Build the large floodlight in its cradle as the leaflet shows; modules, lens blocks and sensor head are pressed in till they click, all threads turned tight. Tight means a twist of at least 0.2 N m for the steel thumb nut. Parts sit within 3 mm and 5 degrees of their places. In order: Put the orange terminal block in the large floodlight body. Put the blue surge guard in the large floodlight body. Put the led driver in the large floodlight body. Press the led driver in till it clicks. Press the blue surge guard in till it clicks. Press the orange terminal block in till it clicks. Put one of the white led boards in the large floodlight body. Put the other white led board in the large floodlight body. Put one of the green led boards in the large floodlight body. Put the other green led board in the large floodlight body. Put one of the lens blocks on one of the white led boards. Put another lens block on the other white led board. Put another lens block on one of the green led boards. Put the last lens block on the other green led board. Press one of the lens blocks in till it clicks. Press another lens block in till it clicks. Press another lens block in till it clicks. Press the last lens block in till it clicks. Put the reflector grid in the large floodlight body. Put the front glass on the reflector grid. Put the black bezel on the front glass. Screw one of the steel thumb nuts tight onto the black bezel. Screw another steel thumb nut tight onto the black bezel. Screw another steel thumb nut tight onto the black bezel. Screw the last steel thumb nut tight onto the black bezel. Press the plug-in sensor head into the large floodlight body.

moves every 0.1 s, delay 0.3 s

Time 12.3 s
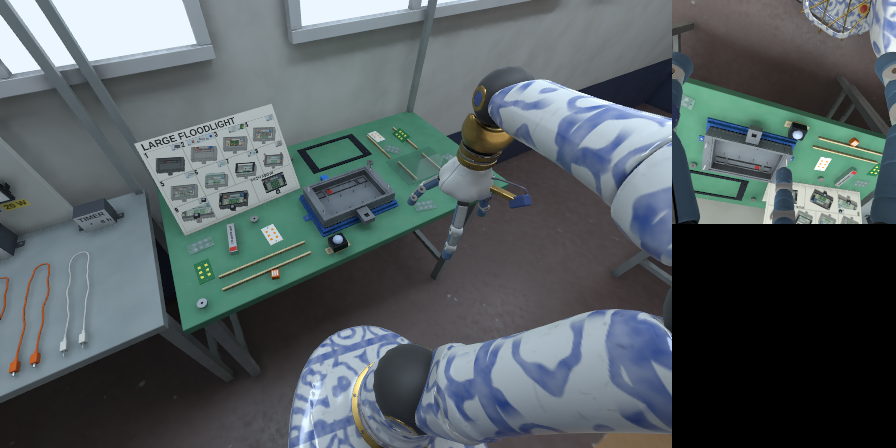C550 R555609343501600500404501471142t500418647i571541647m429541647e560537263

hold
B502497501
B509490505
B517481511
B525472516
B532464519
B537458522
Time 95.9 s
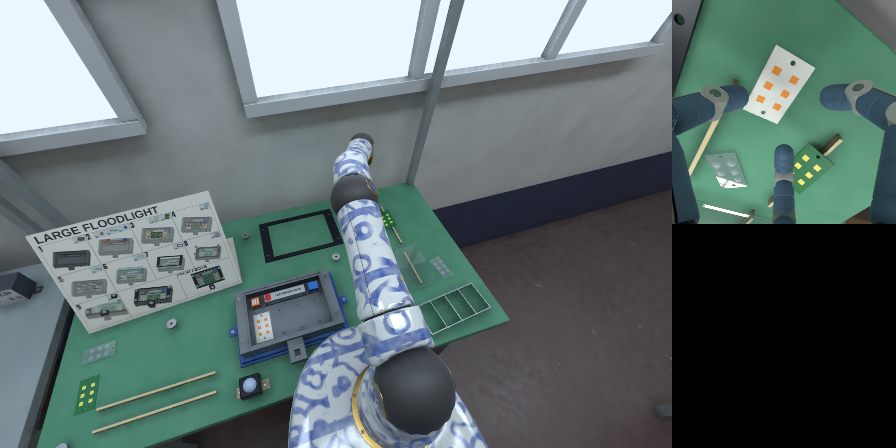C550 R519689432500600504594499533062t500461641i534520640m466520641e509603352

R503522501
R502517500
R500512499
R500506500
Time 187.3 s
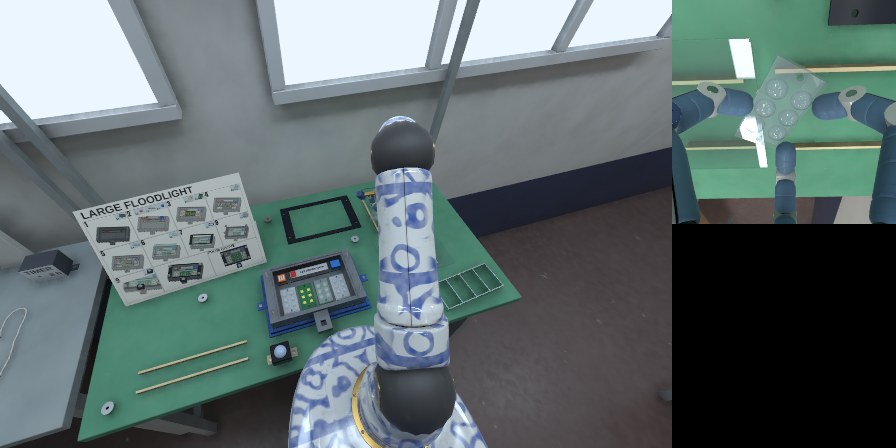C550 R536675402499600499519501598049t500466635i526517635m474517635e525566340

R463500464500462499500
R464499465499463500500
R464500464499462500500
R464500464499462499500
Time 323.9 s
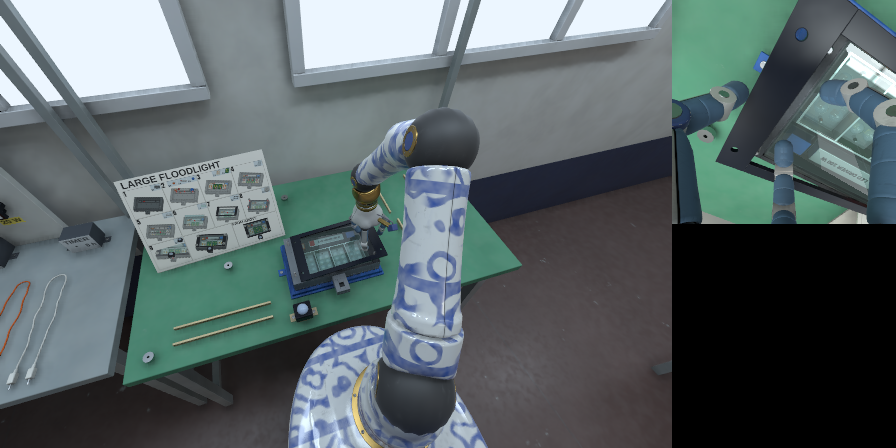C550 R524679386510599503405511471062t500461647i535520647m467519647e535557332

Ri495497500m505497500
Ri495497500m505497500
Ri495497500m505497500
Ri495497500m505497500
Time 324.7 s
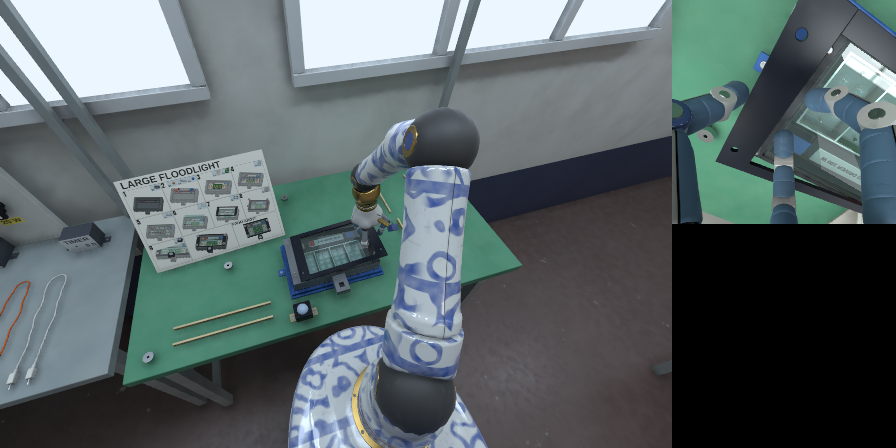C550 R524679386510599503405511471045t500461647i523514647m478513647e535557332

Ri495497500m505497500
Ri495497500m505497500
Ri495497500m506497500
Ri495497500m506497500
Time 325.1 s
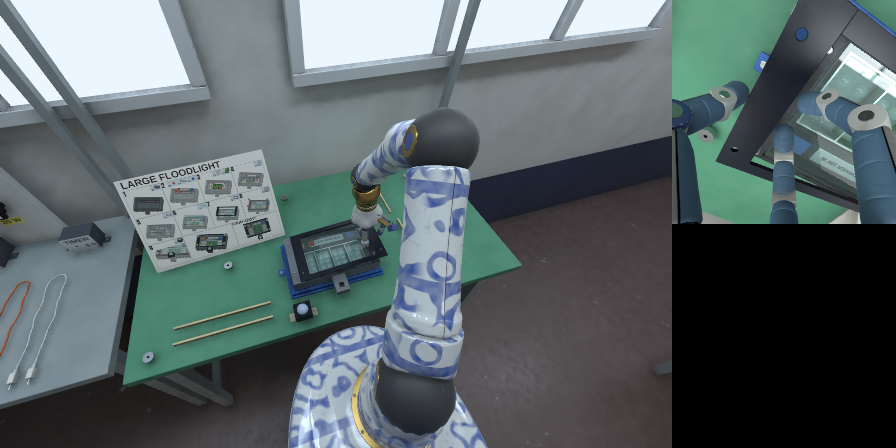C550 R524679386510599503405511471037t500461647i518510647m484509647e535557332

Ri495497500m506497500
Ri495497499m506496499
Ri495497500m506496499
Ri495497500
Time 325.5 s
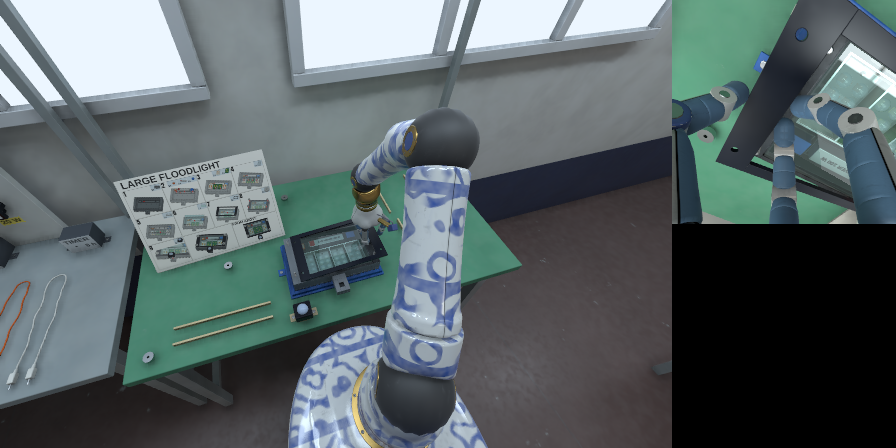C550 R524679386510599503405511471028t500461647i512507647m490506648e535557332

Ri495497500m502498499
Rt500505499i495497497m506496496
Rt500512497i488493491m514491490
Rt500519495i481489485m521487484
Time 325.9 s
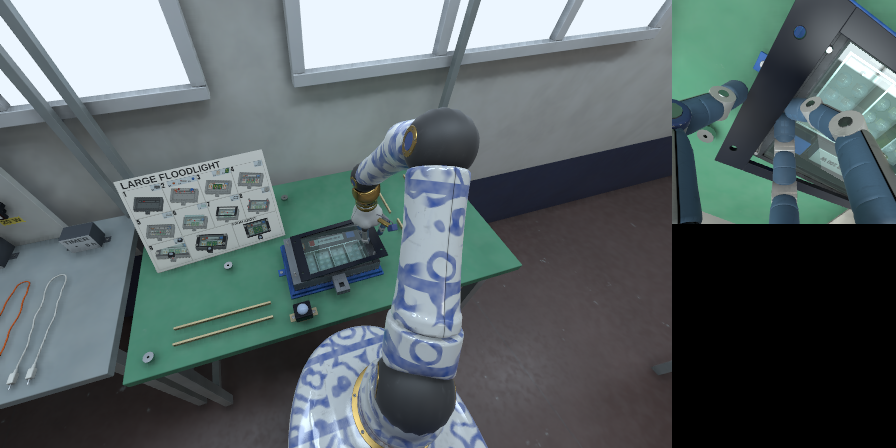C550 R524679386510599503405511471022t500460647i508505648m494504648e535557332

Rt500520494i479488484m522487483
Rm522487483
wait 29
R500499499500500501500
R500498499500500502500
R501497500499500503500
R501496500498500504500
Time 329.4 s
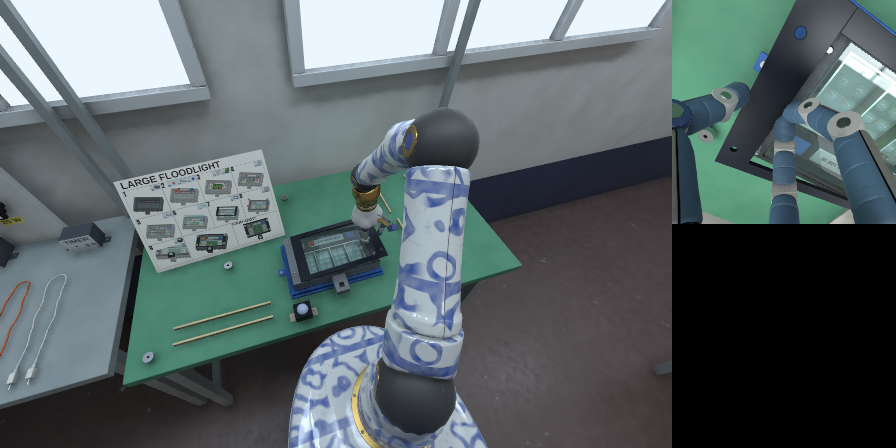C550 R524679386510599503405511471018t500462646i506503646m495503646e535557332

R501496500498500505500
R500496500499500505500
R501496500499500505500
R501497500499500504500
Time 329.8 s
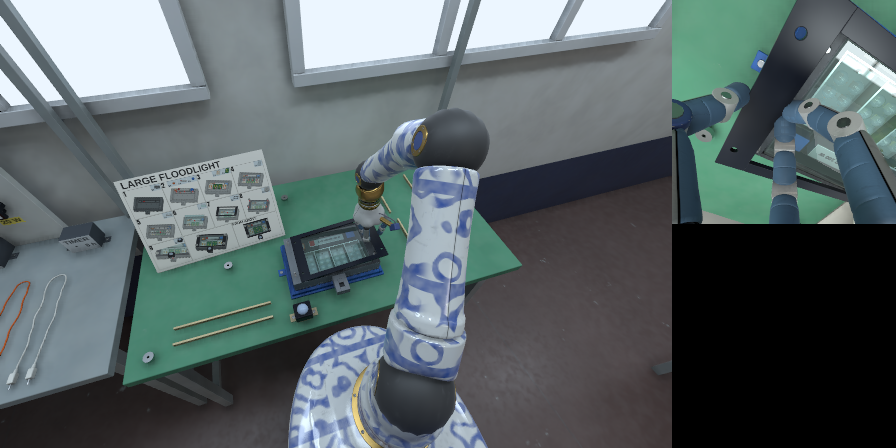C550 R524678386505600501404505471018t500462646i506504646m495504647e538557331

hold
hold
R499499500500500501500
hold
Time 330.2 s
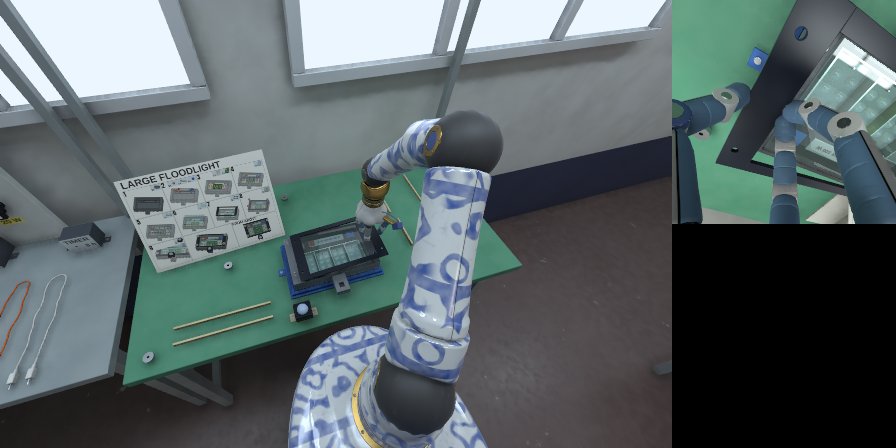C550 R524677386500600500404500471018t500463646i506504646m495504647e542557331

hold
R500499500499500502500
R501499500499500503500
R501499500499500504500
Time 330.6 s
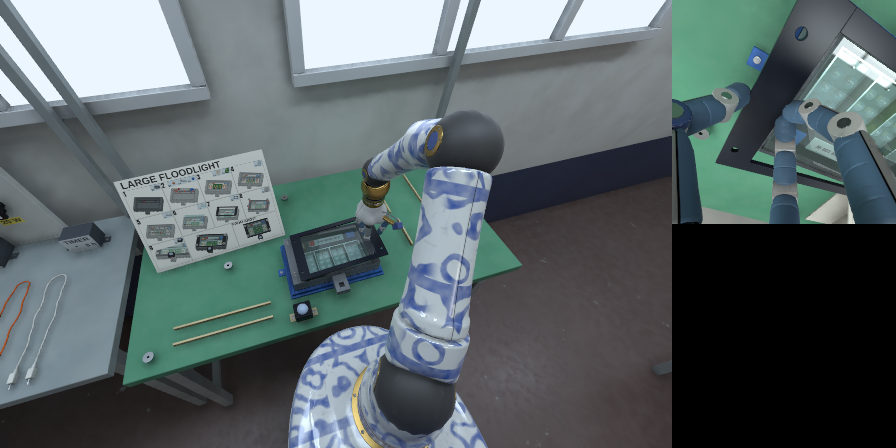C550 R524677386499600500404499471018t500463646i506504646m495504647e542557331

R501499500498500506500
R500499500498500506500
R500499500498500505500
R498499499499500504500
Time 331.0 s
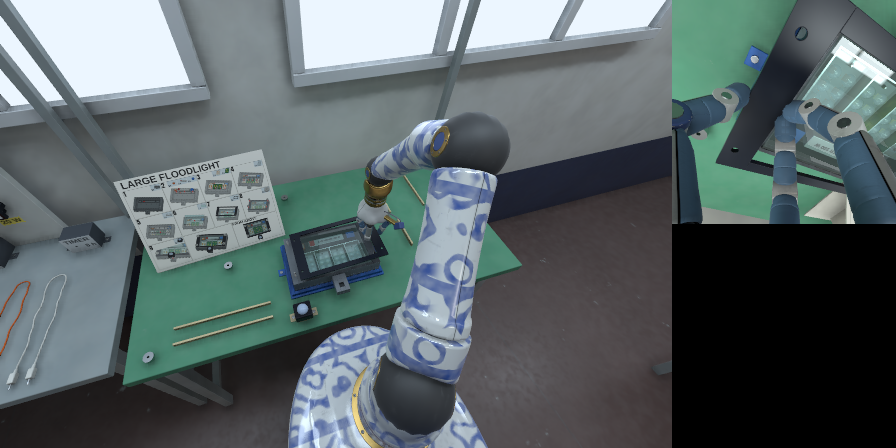C550 R524676386495600499404495471018t500463646i506504646m495504647e544558331

R498499499500500503500
hold
hold
R500499500499500501500
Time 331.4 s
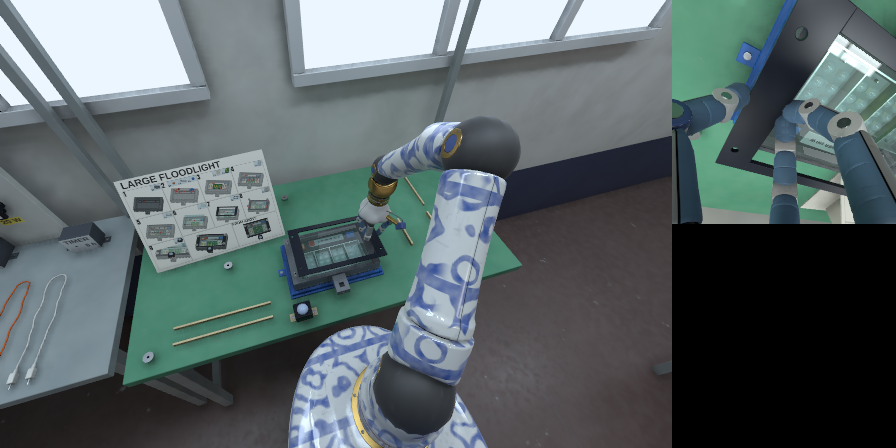C550 R523676386489599497405488471018t500463646i506504646m495504647e548559331

R498499499
R496499499
R495499499500500501500
R495499498
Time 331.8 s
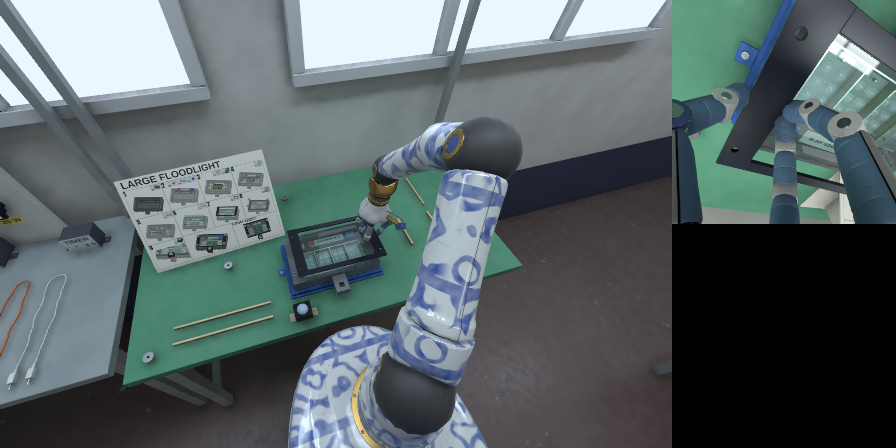C550 R523676386488599496405487471018t500463646i506504646m495504647e549559331

R495499498
R495499498
R495499499
R496500499
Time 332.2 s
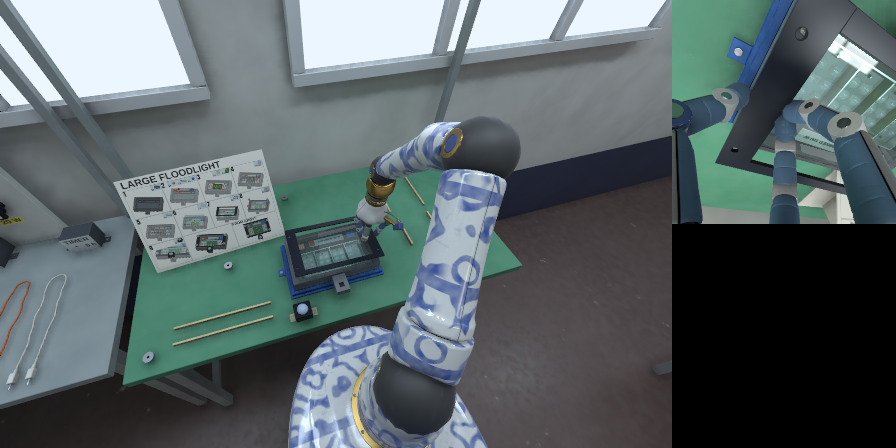C550 R521676385488599496405487471018t500463646i506504646m495504647e548559331

R497500499
hold
hold
hold
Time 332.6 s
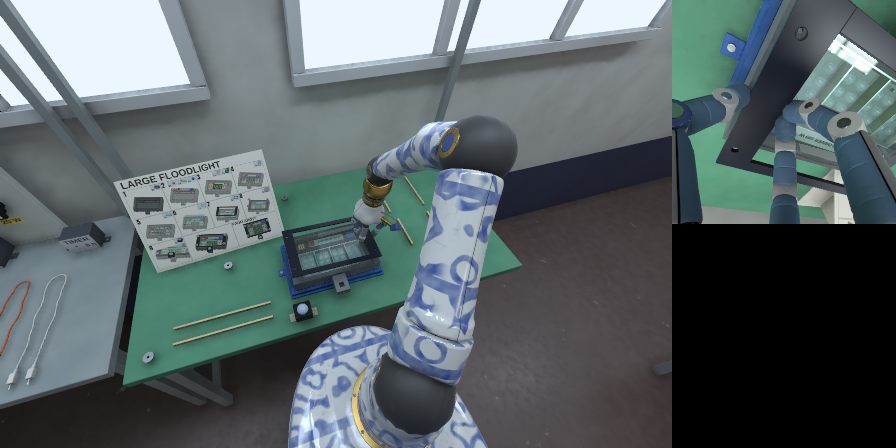C550 R519676385488599496405487471018t500463646i506504646m495504647e547559331

hold
R500501500
R500503500500501500500
R500504500
R500503499500500500500
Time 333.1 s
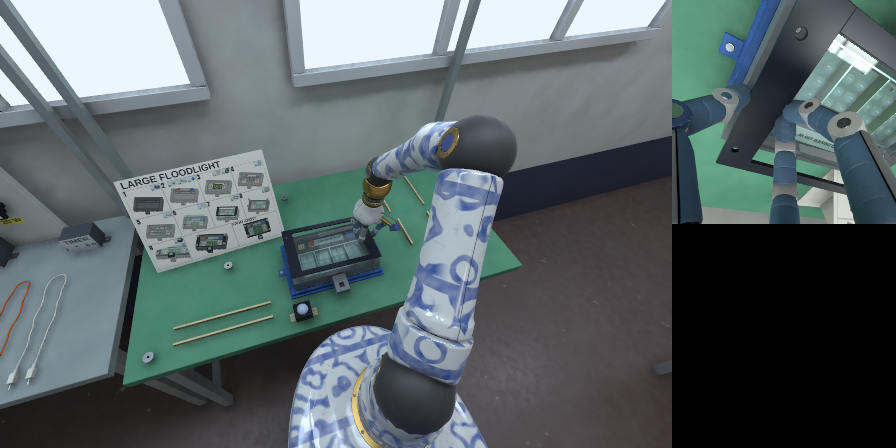C550 R519676385488599496405487471018t500463646i506504646m495504647e547559331

R501503499
R501503500500500500500
R500503500
R500503500500500500500
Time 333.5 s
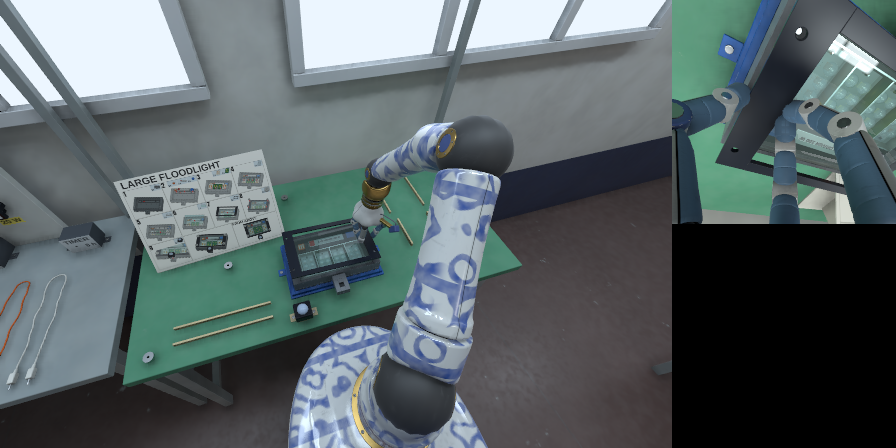C550 R519678385488599496405488472018t500463646i506504646m495504647e547559332

R500503500501500499500
R499502500
R499501500500500499500
R500501500500500498500
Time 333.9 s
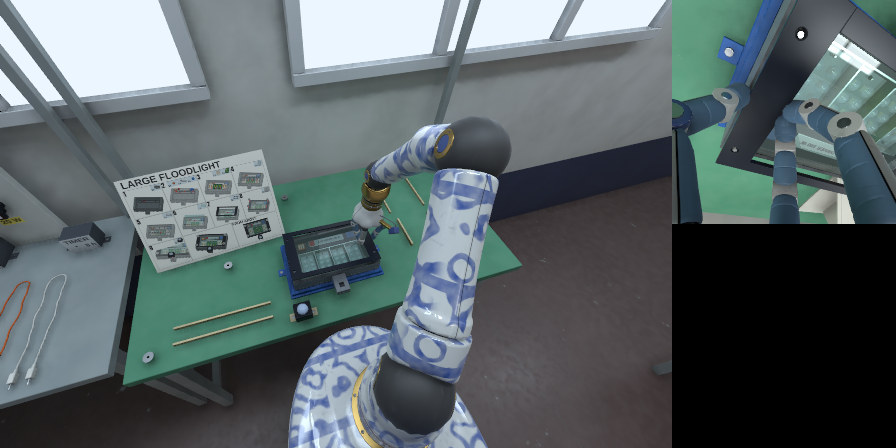C550 R519680385489599496405488472018t500463646i506504646m495504647e546560332

R500500500501500498500
R499500500501500498500
hold
R500500499500500499500
